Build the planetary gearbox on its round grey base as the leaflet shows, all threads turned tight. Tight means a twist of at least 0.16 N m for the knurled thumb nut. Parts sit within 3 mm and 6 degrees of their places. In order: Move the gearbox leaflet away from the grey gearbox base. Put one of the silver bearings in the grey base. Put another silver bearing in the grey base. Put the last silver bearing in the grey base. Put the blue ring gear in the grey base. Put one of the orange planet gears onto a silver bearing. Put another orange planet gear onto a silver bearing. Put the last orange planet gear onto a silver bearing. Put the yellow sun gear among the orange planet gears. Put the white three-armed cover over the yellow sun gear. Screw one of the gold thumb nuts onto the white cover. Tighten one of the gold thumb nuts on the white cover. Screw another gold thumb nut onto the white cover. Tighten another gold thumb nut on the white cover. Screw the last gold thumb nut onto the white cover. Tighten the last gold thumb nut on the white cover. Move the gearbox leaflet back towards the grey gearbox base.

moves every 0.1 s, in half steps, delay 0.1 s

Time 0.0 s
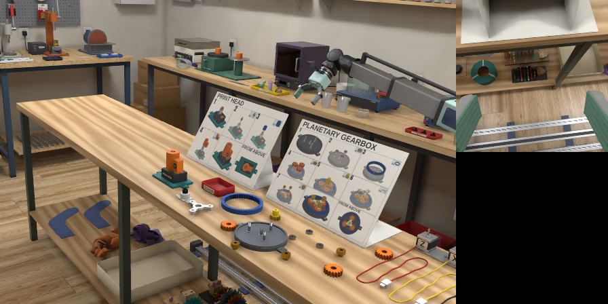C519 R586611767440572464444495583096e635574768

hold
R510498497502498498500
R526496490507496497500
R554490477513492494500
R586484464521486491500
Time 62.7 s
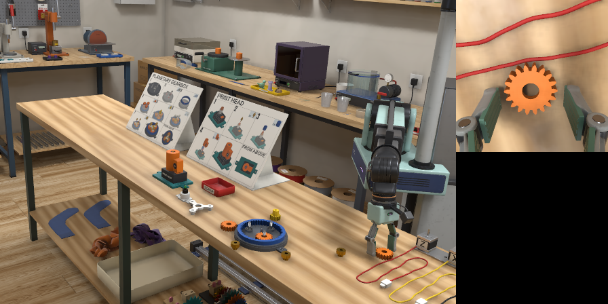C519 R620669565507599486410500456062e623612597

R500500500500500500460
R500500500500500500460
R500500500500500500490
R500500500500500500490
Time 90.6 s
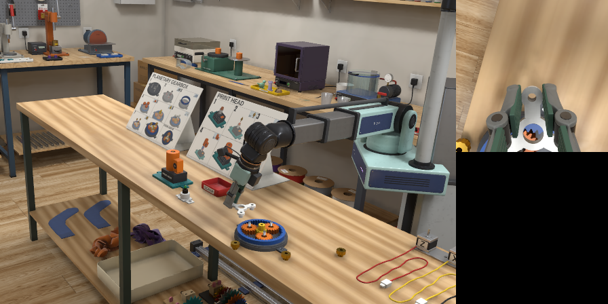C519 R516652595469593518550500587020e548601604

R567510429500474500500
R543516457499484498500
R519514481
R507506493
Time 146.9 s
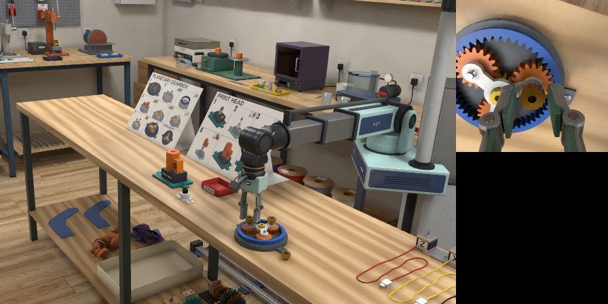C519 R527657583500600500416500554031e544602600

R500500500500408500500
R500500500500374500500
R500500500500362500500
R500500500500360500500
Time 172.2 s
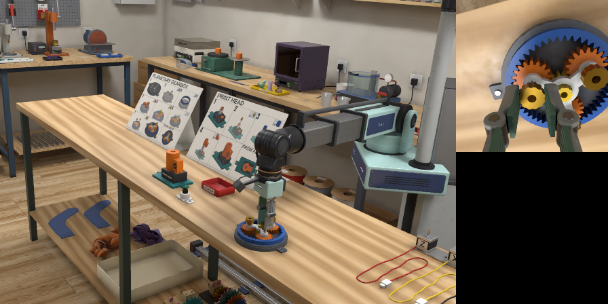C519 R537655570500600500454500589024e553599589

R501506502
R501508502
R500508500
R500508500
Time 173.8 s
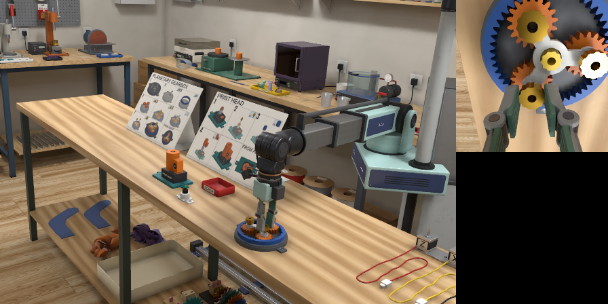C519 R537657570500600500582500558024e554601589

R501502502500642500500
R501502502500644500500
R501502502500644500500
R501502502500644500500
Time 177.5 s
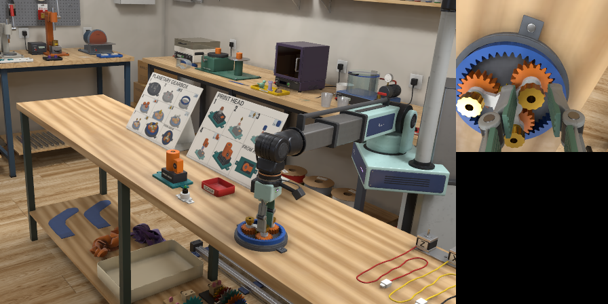C519 R537657570500600500459500409031e553601589

R500500500500358500500
R500500500500358500500
R500500500500358500500
R500500500502358499500
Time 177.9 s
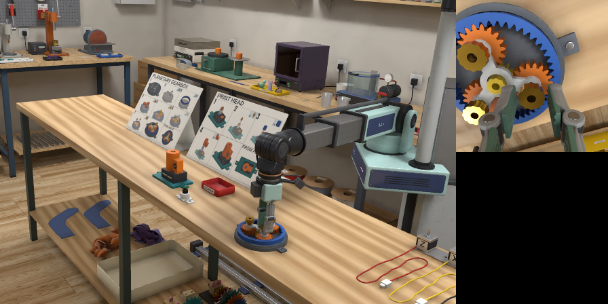C519 R537657570500600500552500415031e553601589

R500500500502358499500
R500500500500360500500
R500500500500360500500
R500500500500360500500
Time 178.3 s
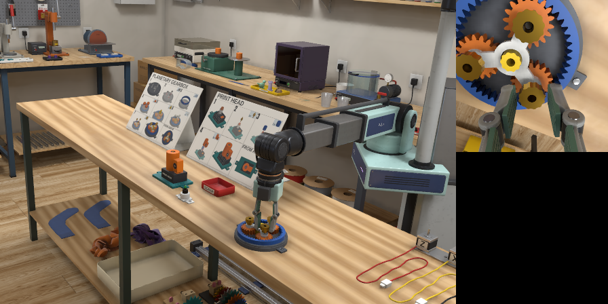C519 R537657570500600500596500473031e553601589

R500500500500358500500
R500500500500358500500
R500500500500358500500
R500500500500358500500
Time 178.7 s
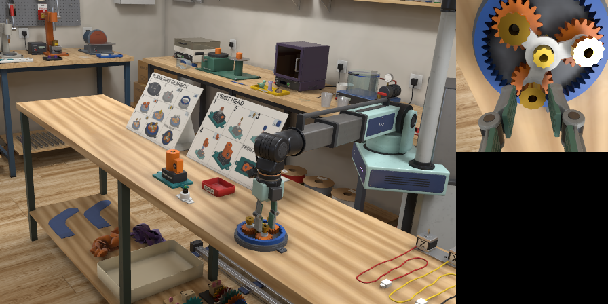C519 R537657570500600500583500556031e553601589

R500500500500358500500
R500500500500366500500
R500500500500402500500
R500500500500442500469
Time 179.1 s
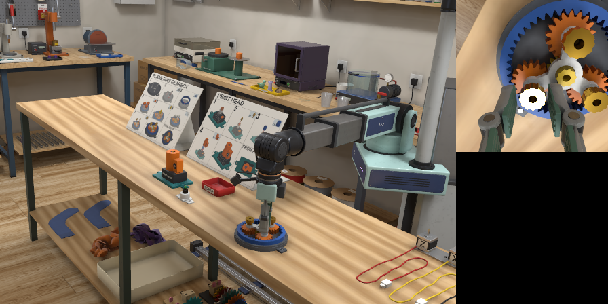C519 R537657570500600500514500599031e553601589

hold
R500500500500492500500
hold
R500500500500508500500
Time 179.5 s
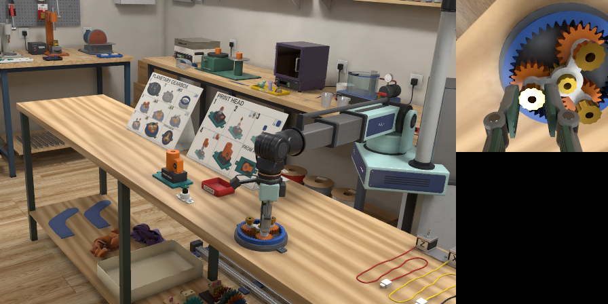C519 R537657570500600500497500600024e553601589

R500500500500548500500
R500500500498594501500
R500500500498628501500
R500500500500640500500
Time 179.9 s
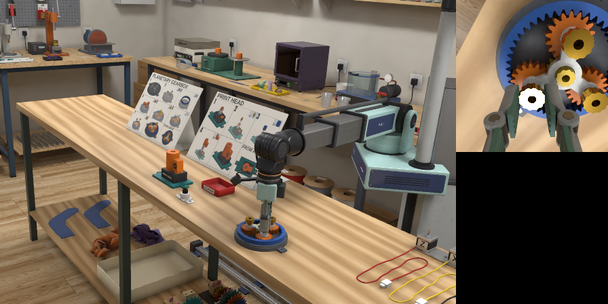C519 R537657570500600500531500595024e553601589

R500500500500642500500
R500500500500642500500
R500500500500642500500
R500500500500644500500
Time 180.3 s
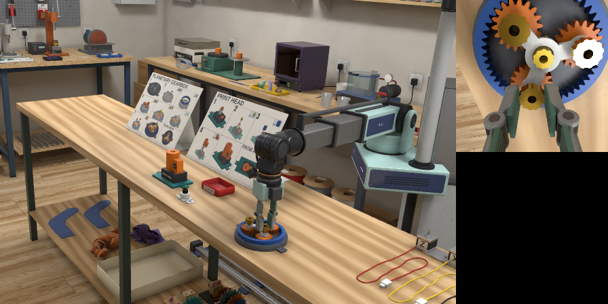C519 R537657570500600500593500538024e553601589

R499500498500644500500
R499500498500644500500
R499500498500642500500
R499500498500642500500
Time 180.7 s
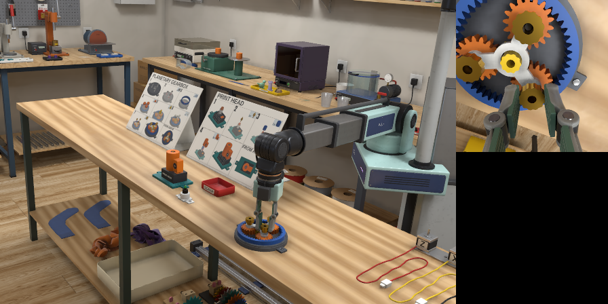C519 R537657570500600500588500453024e553601589

R499500498500644500500
R499500498500644500500
R499500498500644500500
R499500498500642500500
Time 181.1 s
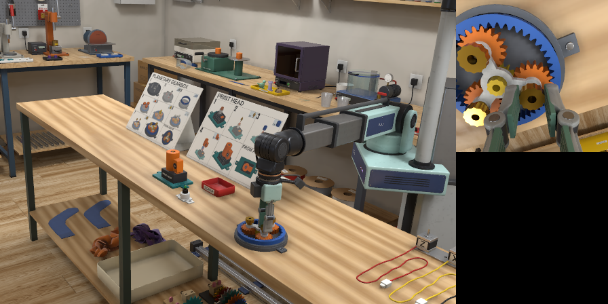C519 R537657570500600500521500402024e553601589

R499500498500642500500
R500500500500642500500
R500500500500644500500
R500500500500644500500
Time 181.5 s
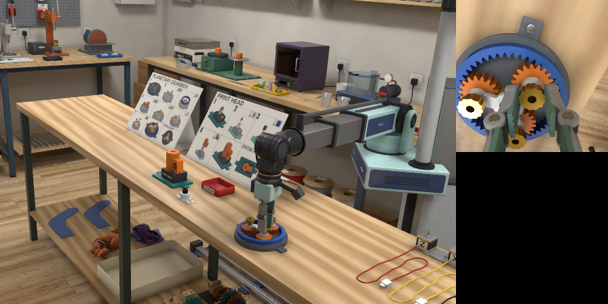C519 R537657570500600500439500421024e553602589

R500500500500644500500
R500500500500642500500
R500500500500642500500
R500500500500636500500
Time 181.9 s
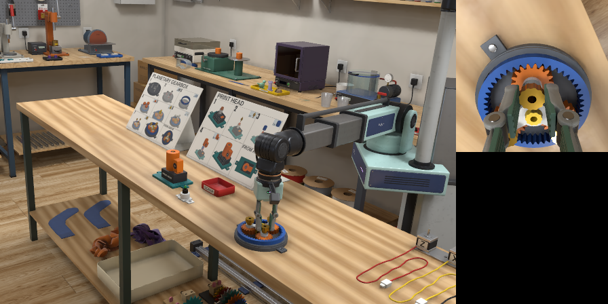C519 R537657570500600500400500496024e553602589

R500500500500596500500
hold
hold
hold
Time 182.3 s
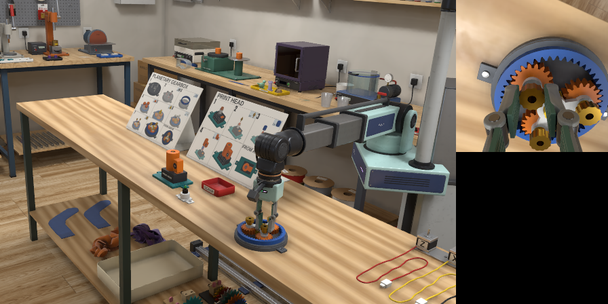C519 R537657570500600500412500547024e553602589

hold
R500500500500500500510
R500500500500500500507
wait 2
R500500500500492500500
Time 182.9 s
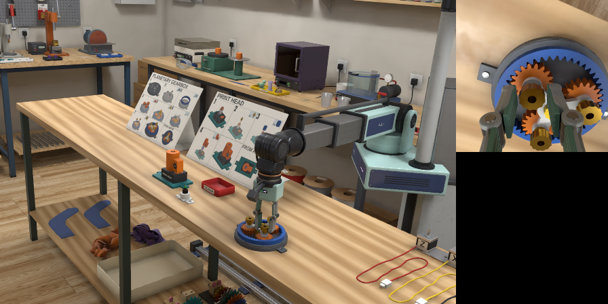C519 R537657570500600500412500547031e553602589

R500500500500452500500
R500500500500408500500
R500500500500374500500
R500500500500362500500
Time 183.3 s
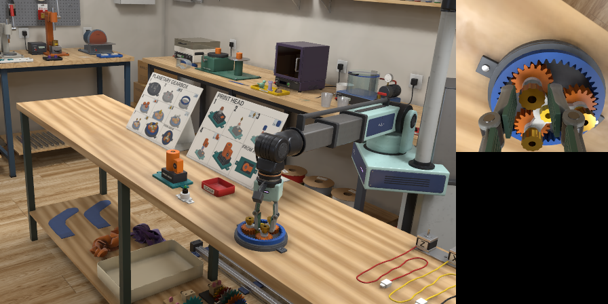C519 R537657570500600500401500515031e553602589

R500500500500360500500
R500500500500360500500
R500500500500358500500
R500500500500358500500
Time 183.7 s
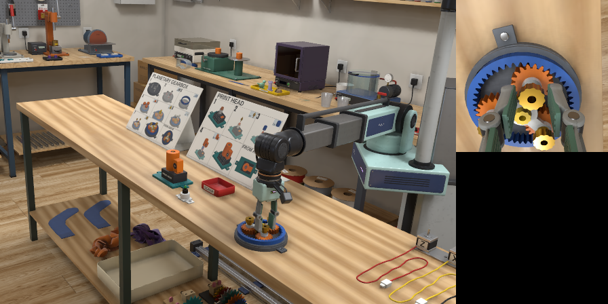C519 R537657570500600500424500435031e553602589

R500500500500358500500
R500500500500358500500
R500500500501358502500
R500500500501360502500
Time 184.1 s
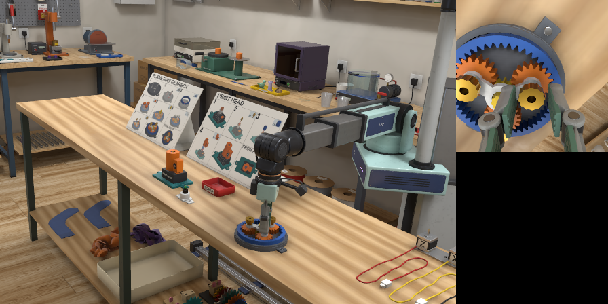C519 R537657570500600500490500401031e553602589

R500500500500360500500
R500500500500360500500
R500500500500358500500
R500500500500358500500
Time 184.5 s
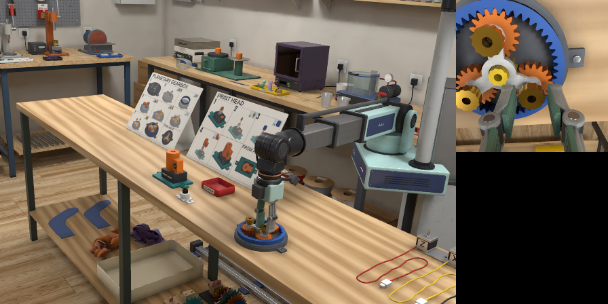C519 R537657570500600500576500435031e553602589

R500500500500358500500
R500500500500358500500
R500500500500358500500
R500500500500358500500
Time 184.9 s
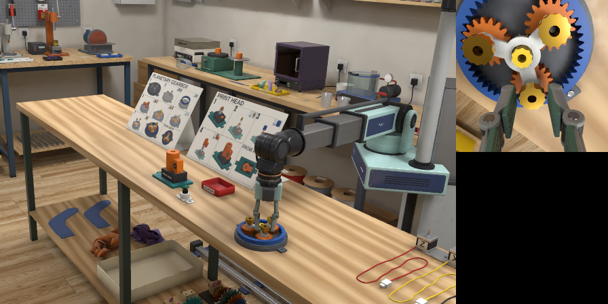C519 R537657570500600500600500505031e553602589

R500500500500360500500
R500500500500360500500
R500500500500360500500
R500500500500366500500
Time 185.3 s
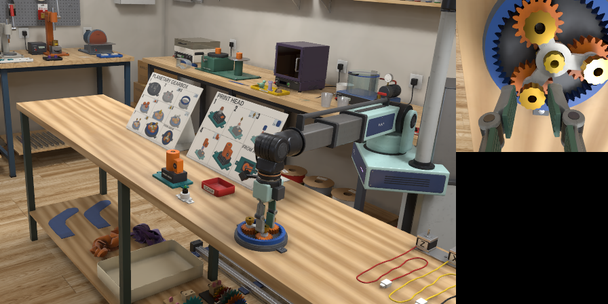C519 R537657570500600500561500579031e553602589

R500500500500400500500
R500500500500442500469
R500500500498476501500
hold
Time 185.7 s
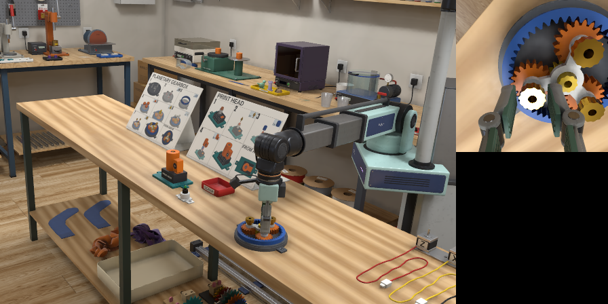C519 R537657570500600500501500600031e553602589

R500500500500498500500
R500500500500508500500
R500500500500548500500
R500500500500594500500
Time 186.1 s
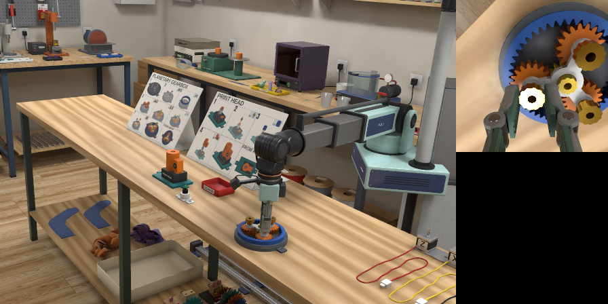C519 R537657570500600500498500600024e553602589

R500500500500628500500
R500500500500640500500
R500500500500642500500
R500500500500642500500
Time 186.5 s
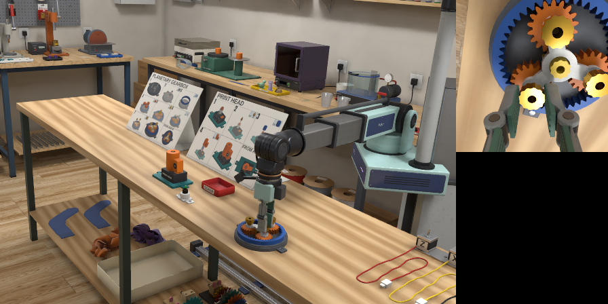C519 R537657570500600500560500580024e553602589

R500500500500642500500
R500500500500644500500
R500500500500644500500
R500500500500644500500
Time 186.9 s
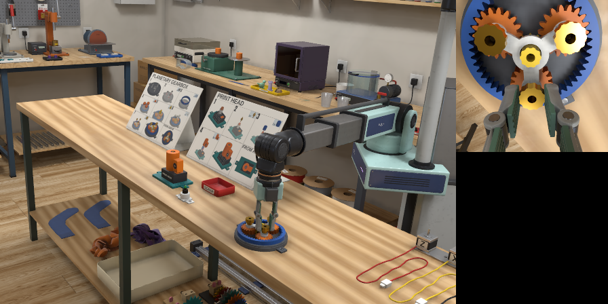C519 R537657570500600500600500506024e553602589

R500500500500642500500
R500500500500642500500
R500500500500642500500
R500500500500644500500
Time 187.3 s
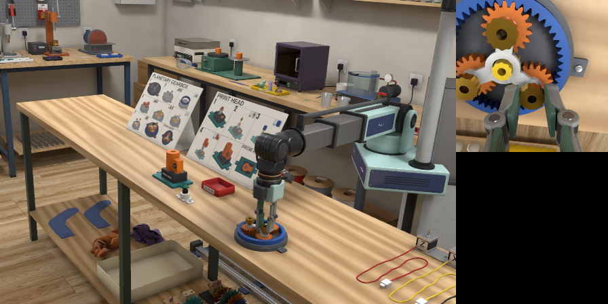C519 R537657570500600500568500427024e553602589

R500500500500644500500
R500500500500644500500
R500500500500642500500
R500500500500642500500
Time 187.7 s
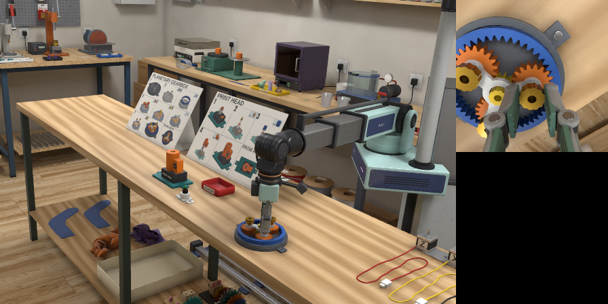C519 R537657570500600500477500403024e553602589

R500500500500642500500
R500500500500644500500
R500500500500644500500
R500500500500644500500
